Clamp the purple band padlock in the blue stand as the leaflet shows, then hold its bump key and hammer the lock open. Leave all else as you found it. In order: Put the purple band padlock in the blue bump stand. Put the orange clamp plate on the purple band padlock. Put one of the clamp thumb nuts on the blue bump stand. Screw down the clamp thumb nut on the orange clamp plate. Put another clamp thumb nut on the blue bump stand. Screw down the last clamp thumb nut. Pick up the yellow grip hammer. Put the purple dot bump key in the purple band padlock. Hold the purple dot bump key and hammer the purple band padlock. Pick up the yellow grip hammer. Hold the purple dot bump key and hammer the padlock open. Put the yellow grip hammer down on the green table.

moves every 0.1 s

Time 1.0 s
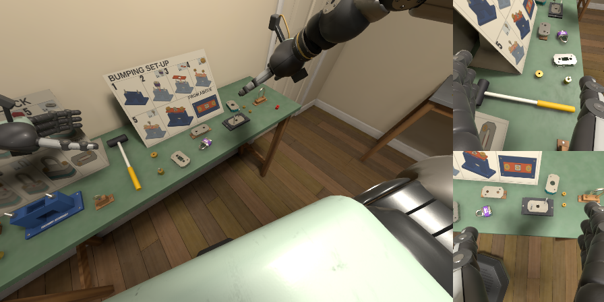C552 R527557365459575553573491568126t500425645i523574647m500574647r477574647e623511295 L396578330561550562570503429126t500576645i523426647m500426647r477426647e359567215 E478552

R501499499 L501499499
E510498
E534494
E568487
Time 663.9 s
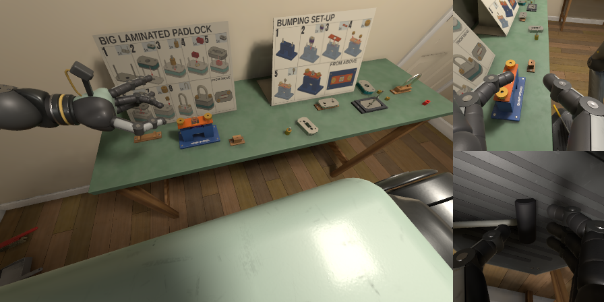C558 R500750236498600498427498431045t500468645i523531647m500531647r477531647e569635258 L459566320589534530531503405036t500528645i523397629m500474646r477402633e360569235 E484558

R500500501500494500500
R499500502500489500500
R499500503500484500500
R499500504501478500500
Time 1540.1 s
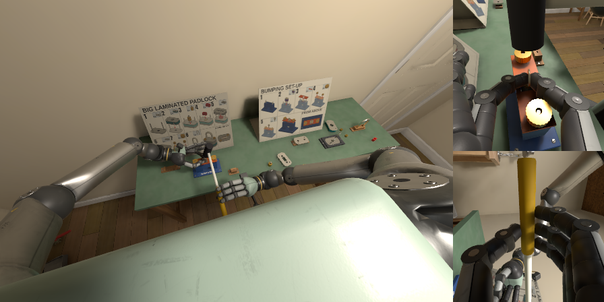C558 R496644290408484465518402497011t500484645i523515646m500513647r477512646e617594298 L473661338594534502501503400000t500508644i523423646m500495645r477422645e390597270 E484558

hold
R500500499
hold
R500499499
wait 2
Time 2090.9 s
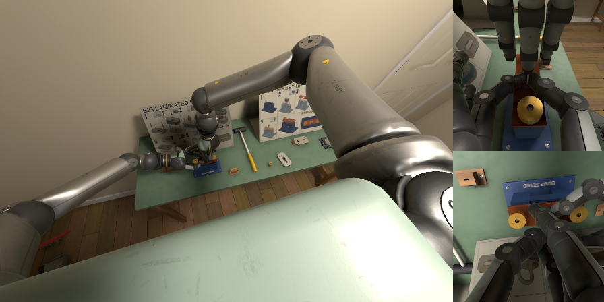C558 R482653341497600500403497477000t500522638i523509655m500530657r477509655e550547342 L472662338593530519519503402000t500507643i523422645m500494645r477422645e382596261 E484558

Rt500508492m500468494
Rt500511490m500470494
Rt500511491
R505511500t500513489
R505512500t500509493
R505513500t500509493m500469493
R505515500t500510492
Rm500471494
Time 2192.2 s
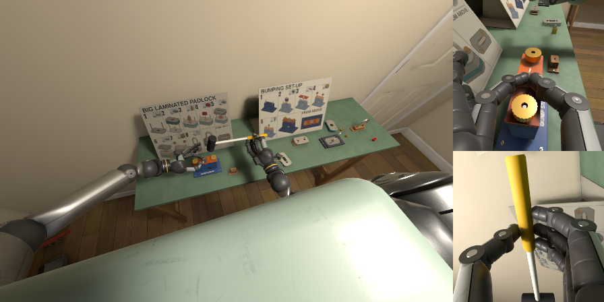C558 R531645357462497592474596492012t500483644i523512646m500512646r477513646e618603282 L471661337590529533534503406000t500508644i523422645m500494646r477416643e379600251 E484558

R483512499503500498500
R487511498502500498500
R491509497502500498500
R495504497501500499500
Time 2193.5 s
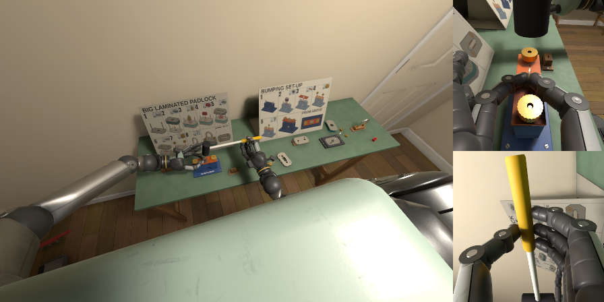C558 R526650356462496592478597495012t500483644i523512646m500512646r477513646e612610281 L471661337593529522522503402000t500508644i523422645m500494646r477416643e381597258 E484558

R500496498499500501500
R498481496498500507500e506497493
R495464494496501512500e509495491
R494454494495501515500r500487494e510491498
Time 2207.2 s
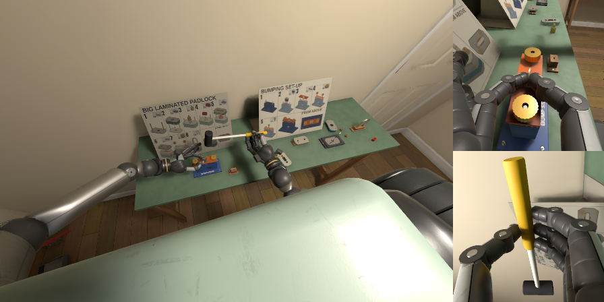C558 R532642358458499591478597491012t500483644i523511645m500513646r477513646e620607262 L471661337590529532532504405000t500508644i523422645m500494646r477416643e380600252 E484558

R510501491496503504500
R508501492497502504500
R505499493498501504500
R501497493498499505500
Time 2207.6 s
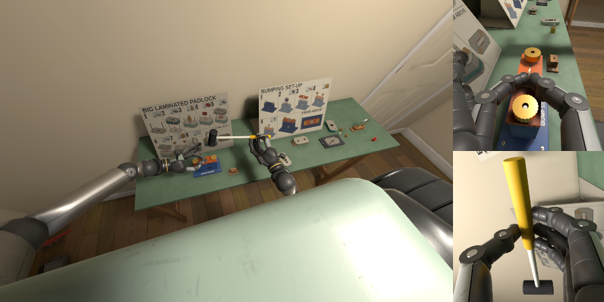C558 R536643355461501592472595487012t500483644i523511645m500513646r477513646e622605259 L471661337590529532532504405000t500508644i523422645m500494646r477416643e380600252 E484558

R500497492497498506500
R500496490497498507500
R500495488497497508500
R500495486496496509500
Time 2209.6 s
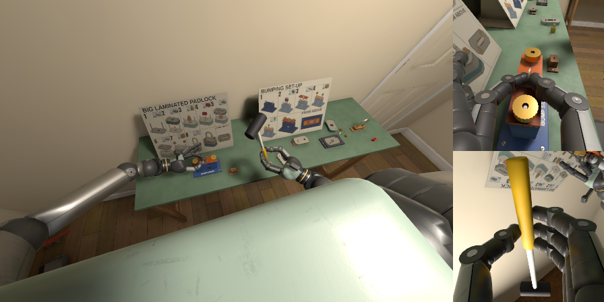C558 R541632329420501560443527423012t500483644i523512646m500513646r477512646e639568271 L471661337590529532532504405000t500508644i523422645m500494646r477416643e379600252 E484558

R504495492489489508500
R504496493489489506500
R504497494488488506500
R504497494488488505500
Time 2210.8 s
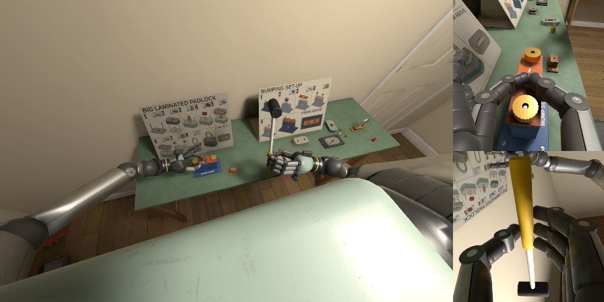C558 R546630322401499513488466407012t500483644i523512646m500512646r477512646e639557281 L471661337590529532532504405000t500508644i523422645m500494646r477416643e379600252 E484558

R501502495486491500500
R500502495485491500500
R500503495485491500500
R501504496485491499500
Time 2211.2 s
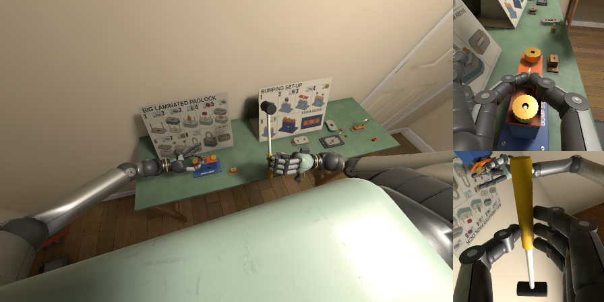C558 R546632320400500499501445416012t500483644i523513646m500512646r477512646e639559281 L471661337590529532532504405000t500508644i523422645m500494646r477416643e379600252 E484558

R501503495485491499500
R501503495485492499500
R501504496485492499500
R501504497485493499500
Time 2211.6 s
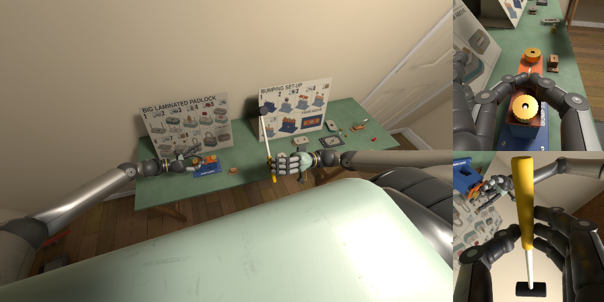C558 R547634318401499487510427432012t500483644i523513646m500512646r477511646e638564280 L471661337590529532532504405000t500508644i523422645m500494646r477416643e379600252 E484558

R501504498485494498500
R501506499484494496500
R502507500484495496500
R502507500484496495500
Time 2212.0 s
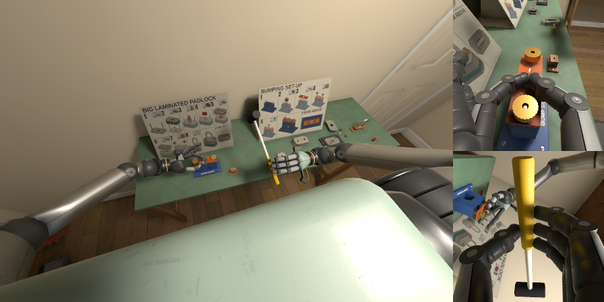C558 R548637318402499479511412453012t500483644i523513646m500512646r477511646e637569281 L471661337590529532532504405000t500508644i523422645m500494646r477416643e379600252 E484558

R503507500484496495500
R502507501485497495500
R502508501485497495500
R502508501485497495500
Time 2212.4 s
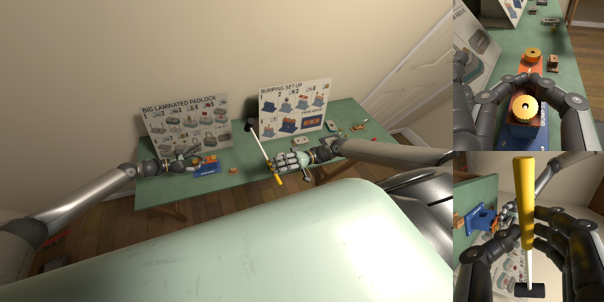C558 R549641319403500474506403477012t500483644i523513646m500512646r477511646e634573284 L471661337590529532532504405000t500508644i523422645m500494646r477416643e379600252 E484558

R502506501486497496500
R502505500488497496500
R501505500490498496500
R501504500492499497500
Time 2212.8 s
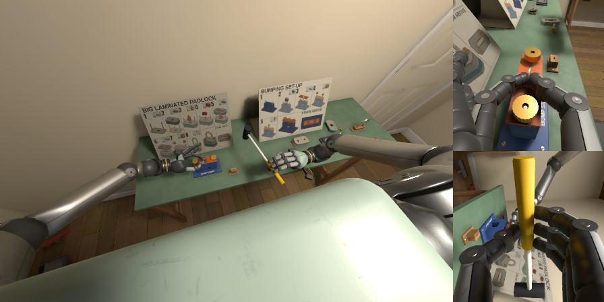C558 R550644319405501470500400497012t500483644i523513646m500512646r477511646e632576288 L471661337590529532532504405000t500508644i523422645m500494646r477416643e379600251 E484558

R500501499496499499500
Ri500489496r500494498
hold
hold
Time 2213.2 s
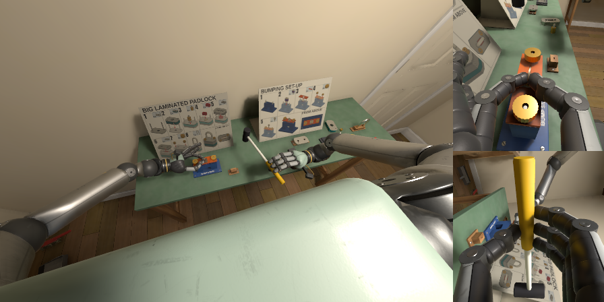C558 R550644320405501469499400501012t500483644i523513646m500512646r477511646e631577289 L471661337590529532532504405000t500508644i523422645m500494646r477416643e379600251 E484558

hold
hold
R498499498501500500500
hold
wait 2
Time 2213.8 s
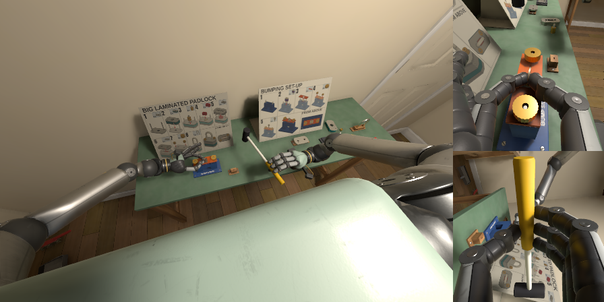C558 R550644319405501469499400501012t500483644i523513646m500512646r477511646e631577289 L471661337590529532532504405000t500508644i523422645m500494646r477416643e379600251 E484558

R491499494502500501500
R481499488503500501500
R473499483503500501500
R469499480504500501500
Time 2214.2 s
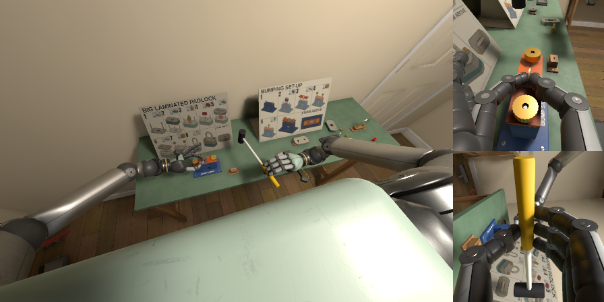C558 R543645315405501469500400498012t500483644i523513646m500512646r477511646e631579286 L471661337590529532532504405000t500508644i523422645m500494646r477416643e379600251 E484558

R463498477505501501500
R459497474505502501500
R458496472504504500500
R459495471504505500500
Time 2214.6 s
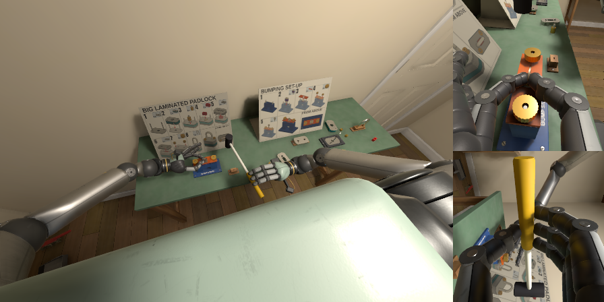C558 R526644305404502472501400492012t500483644i523513646m500512646r477511646e632582280 L471661337590529532532504405000t500508644i523422645m500494646r477416643e379600251 E484558

R459493471504506500500
R461493473504506500500
R464496477503505500500
R468499483502504500500
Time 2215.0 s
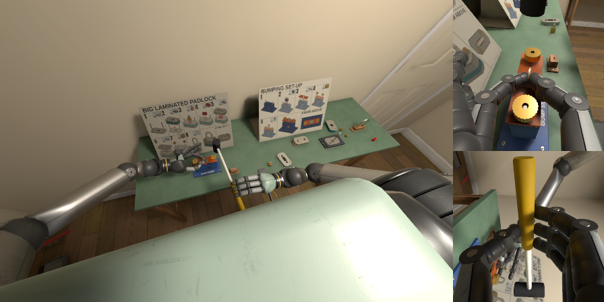C558 R509642294402503480500401488012t500483644i523513646m500512646r477511646e631588274 L471661337590529532532504405000t500508644i523422645m500494646r477416643e380600252 E484558

R472502488
R475503491
R480503494
R485503495
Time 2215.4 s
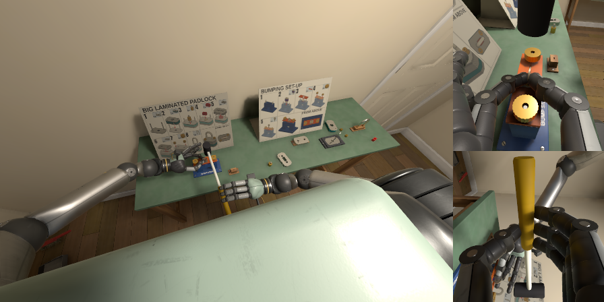C558 R498643291402503481499401488012t500483644i523513646m500512646r477511646e627596272 L472661337590529532532504405000t500508644i523422645m500494646r477416643e380600252 E484558

R492501497
hold
hold
Rr500495499
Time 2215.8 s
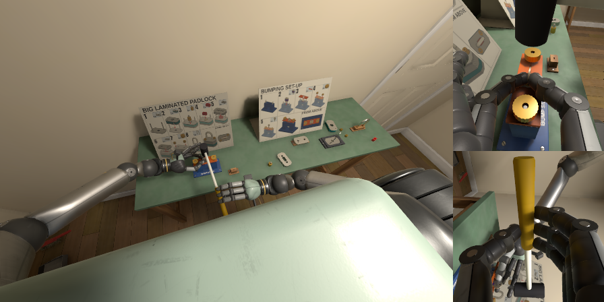C558 R496644290402503481499401487012t500483644i523513646m500512646r477511646e626598272 L471661337590529532532504405000t500508644i523422645m500494646r477416643e380600252 E484558

hold
hold
R500500499
hold
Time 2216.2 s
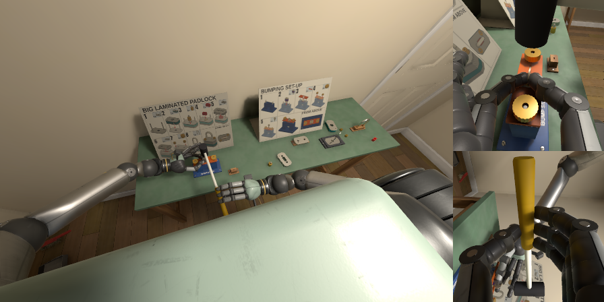C558 R496644290402503481499401487012t500483644i523513646m500512646r477511646e626598272 L471661337590529532532504405000t500508644i523422645m500494646r477416643e380600252 E484558

hold
hold
L499499499500503500500
L499499500500505500500
L500499500500504500500
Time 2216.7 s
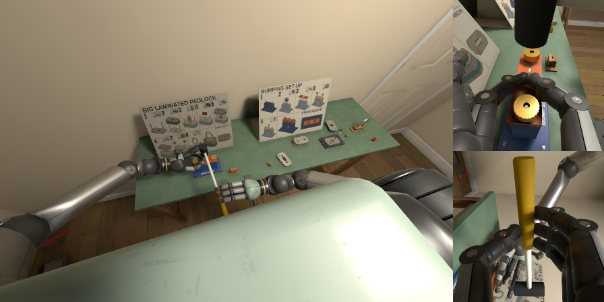C558 R496644290402503481499401487012t500483644i523513646m500512646r477511646e626598272 L471661337591529528529504404000t500508644i523422645m500494646r477416643e380599254 E484558

hold
R500499499
hold
hold
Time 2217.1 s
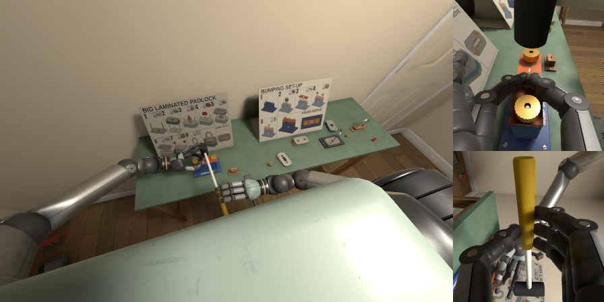C558 R496644290402503481499401487012t500483644i523513646m500512646r477511646e626598272 L472661337592529527527504404000t500508644i523422645m500494646r477416643e380599255 E484558

L499499499500503500500
L499499500500505500500
hold
hold
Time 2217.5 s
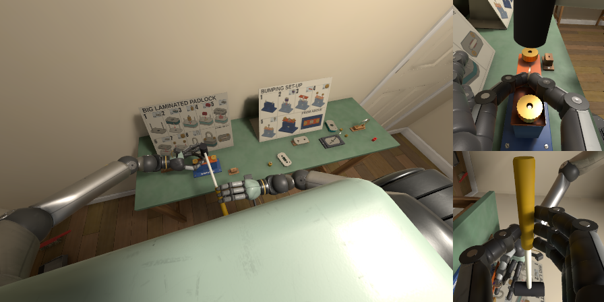C558 R496644290402503481499401488012t500483644i523513646m500512646r477511646e626598272 L471661337593529523523503403000t500508644i523422645m500494646r477416643e381598257 E484558

hold
R499478494506501509500
R498458490510502517500
R498457491510502515500i500487495m500487494
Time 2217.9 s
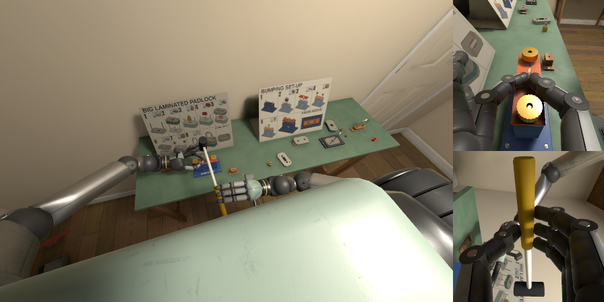C558 R496632288402490483514403479012t500483644i523513646m500512646r477511646e627597271 L471661338593529523523503403000t500508644i523422645m500494646r477416643e381598257 E484558

R497469495508502509500
R498482498505501504500e502496503 Lt500486493
R499503500500500500500e499501504
R502555506485498490500
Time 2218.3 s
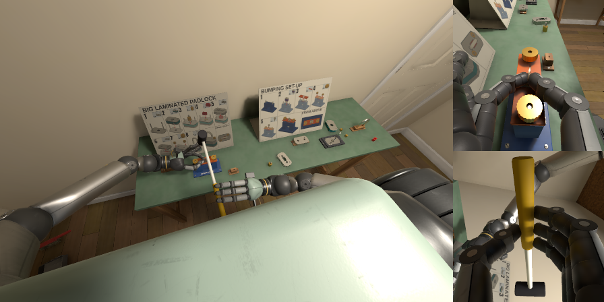C558 R495630288402488483516404477012t500483644i523513646m500513646r477511646e628595271 L471661338593529523523503403000t500508644i523422645m500494646r477416643e381598257 E484558

R504605510471497480500
R499559503484498488500i500490496r500493497
R488455491512501508500
R489423488521502513500
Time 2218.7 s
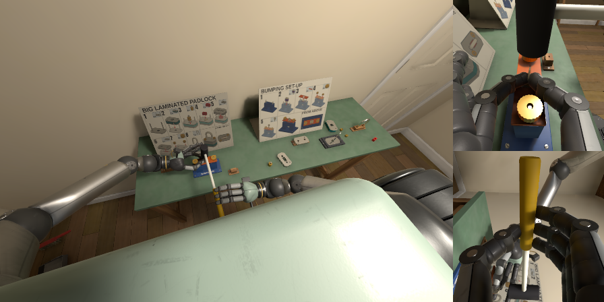C558 R493638288402491483512402485012t500483644i523514646m500513646r477511646e623602270 L471661337593529523523503403000t500508644i523422645m500494646r477416643e381598257 E484558

R501480497506500501500i500486494r500497499
R509529507493499492500i500489496r500493498
R507524506494499495500
hold
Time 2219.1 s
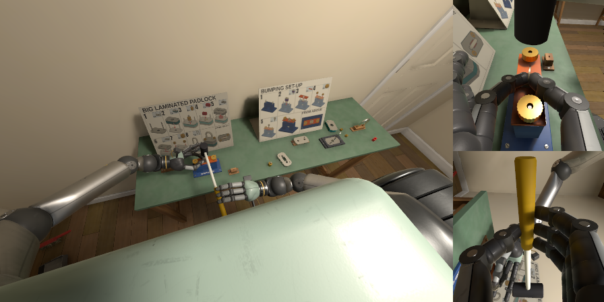C558 R495643290402496482506401489012t500483644i523514646m500513646r477511646e624600271 L471661337593529523523503403000t500508644i523422645m500494646r477416643e381598257 E484558

hold
hold
hold
R501479497505500508500
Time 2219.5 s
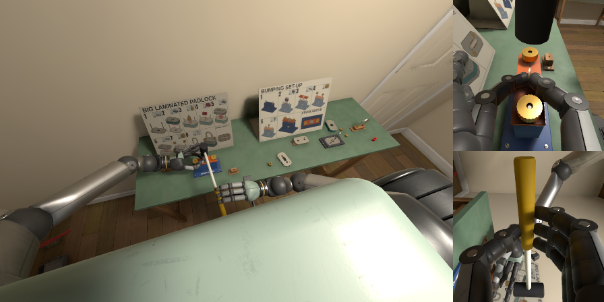C558 R495642290402495482507401488012t500483644i523514646m500512646r477511646e625600271 L471661338593529523523503403000t500508644i523422645m500494646r477416643e381598257 E484558

R502460494510500515500
R500460494511501513500i500487494r500496498
R498470496509501508500
R498483498505501504500
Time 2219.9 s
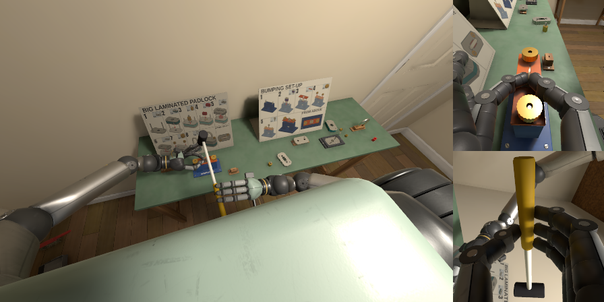C558 R495627288403482482522406475012t500483644i523513646m500513646r477511646e627597271 L471661338593529523523503403000t500508644i523422645m500494646r477416643e381598257 E484558

R499502500500500500500
R502555505485498490500
R504605510471497480500
R499557503484498489500i500489496r500493498
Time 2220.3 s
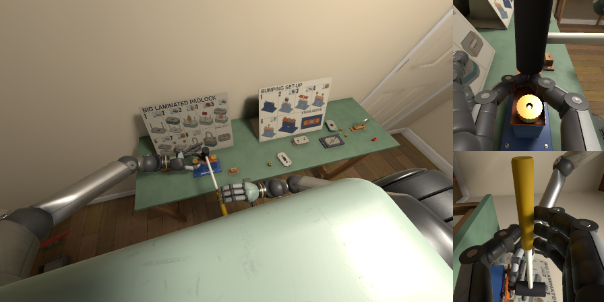C558 R496654291402494482506400501012t500483644i523511645m500512646r477514646e621604271 L471661338593529523523503403000t500508644i523422645m500494646r477416643e381598257 E484558

R488452491513501509500
R489424488521502513500
R502482497506500501500i500486494r500497499
R509528506494499492500i500489495r500493497
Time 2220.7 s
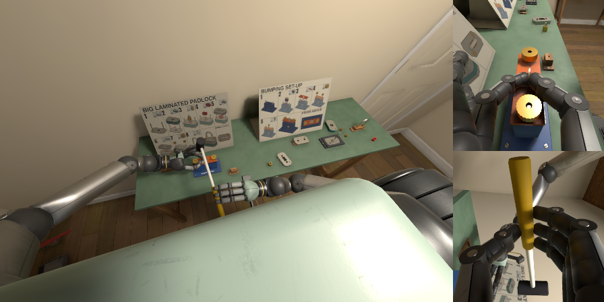C558 R494639289402489481513402486012t500483644i523513646m500512646r477512646e624601271 L471661338593529523523504403000t500508644i523422645m500494646r477416643e381598258 E484558

R507524506494499494500
R502506501498500499500
hold
hold
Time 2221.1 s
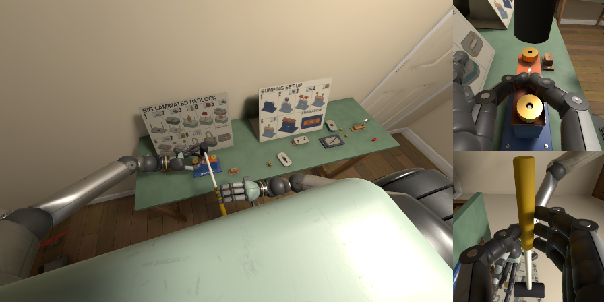C558 R495643290402491482511401490012t500483644i523513646m500512646r477511646e623602271 L471661338593529523523503403000t500508644i523422645m500494646r477416643e381598257 E484558

R500478495506501504500
R500459492511502508500
R499460493512502508500i500487495r500496499
R498470496509501506500
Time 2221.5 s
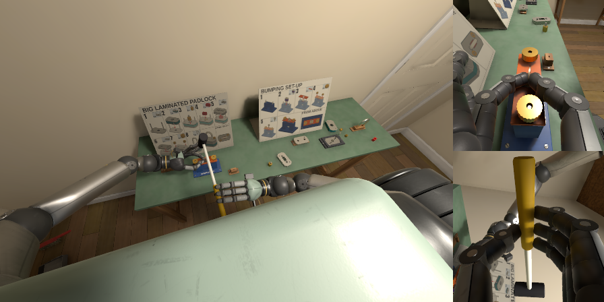C558 R495629288403485482519405477012t500483644i523513646m500512646r477511646e627597270 L471661338593529523523504403000t500508644i523422645m500494646r477416643e381598257 E484558

R498482498505501504500
R499503500499500500500
R502555505485498490500
R505605509471496480500
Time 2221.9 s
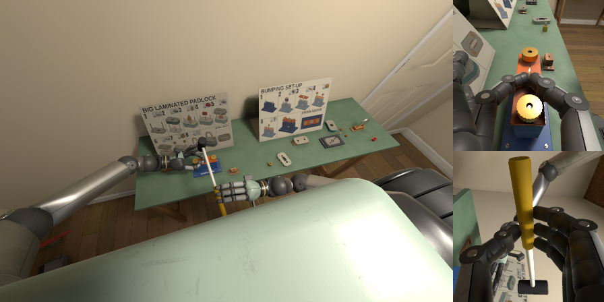C558 R495643289402491482511401490012t500483644i523513646m500512646r477512646e625600270 L471661338593529523523504403000t500508644i523422645m500494646r477416643e381598258 E484558

R499558503484498489500i500489495r500493497
R488456492513501508500
R489424488522502513500i500491497r500491497e518478500
R502481498506500501500i500486494r500497499
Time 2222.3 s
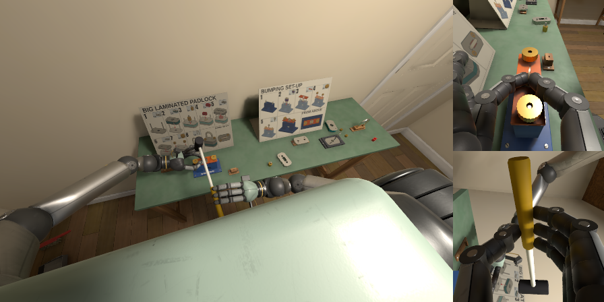C558 R493635288402488482516403482012t500483644i523512645m500512646r477512646e624601271 L471661338593529523523504403000t500508644i523422645m500494646r477416643e381598258 E484558

R511528507493499492500i500489496r500493498
R508523506494500495500
hold
hold
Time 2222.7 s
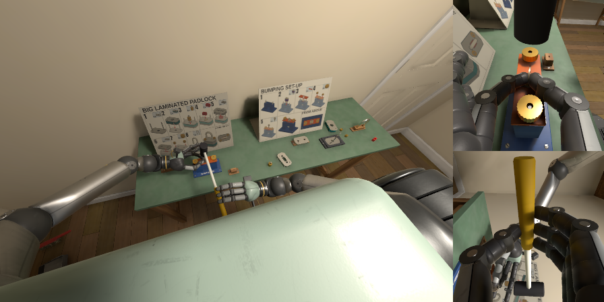C558 R495643290402493482509401490012t500483644i523513646m500512646r477511646e624601271 L471661337593529523523503403000t500508644i523422645m500494646r477416643e381598257 E484558

hold
R500479495506500506500
R500460492511501512500
R499459493511502511500i500487494r500496498
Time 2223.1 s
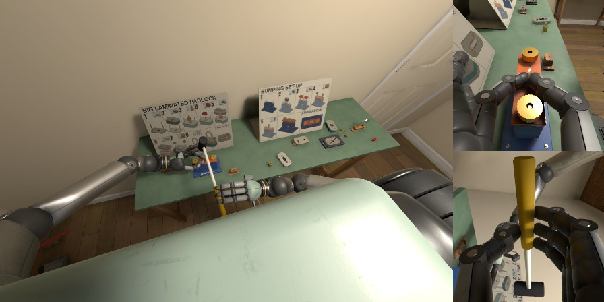C558 R495632288403485482519404480012t500483644i523513646m500512646r477511646e626599271 L471661338593529523523503403000t500508644i523422645m500494646r477416643e381598257 E484558

R498470496508502507500
R498483498505501504500
R499504500500500500500
R502554505485498490500
